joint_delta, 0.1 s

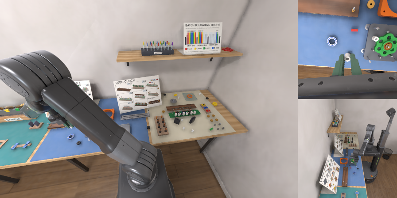R joints -62 43 78 0 58 53, 367 451 148, 0 1 -100, 16 -99 -1, 14. Torso joints 495. Base. Head -9 41. Camera -86 -10 723, 74 -11 -66, -15 -99 0

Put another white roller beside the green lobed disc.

R524465570499468477486 B500500500
